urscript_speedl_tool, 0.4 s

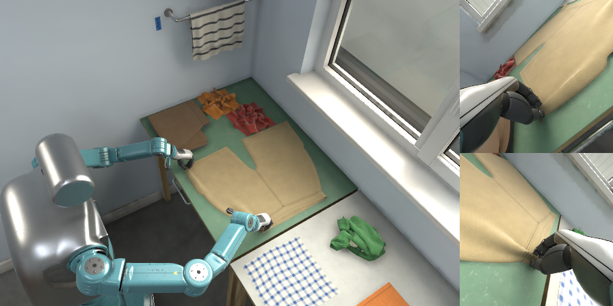R 168 1402 719, 1 100 1, 85 -1 52, 1, tips 16 50 122, 21 67 124, 4 67 124. L -160 1402 1032, 1 100 0, -86 1 -52, 0, tips 16 -44 124, 21 -58 124, 5 -57 125. Base. Camera 2218, 3 78 62, 100 -3 0

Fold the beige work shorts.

speedl(in_tool([-0.001, -0.034, -0.068, 0.00, 0.00, 0.00]), a=5) # right
rq_move(255) # right
set_thumb([0.000, 0.000, 0.000]) # right
set_index([0.000, 0.000, 0.000]) # right
set_middle([0.000, 0.000, 0.000]) # right
speedl(in_tool([0.001, 0.035, -0.067, 0.00, 0.00, 0.00]), a=5) # left
rq_move(255) # left
set_thumb([0.000, 0.000, 0.000]) # left
set_index([0.000, 0.000, 0.000]) # left
set_middle([0.000, 0.000, 0.000]) # left
set_base([0.000, 0.000, 0.000])
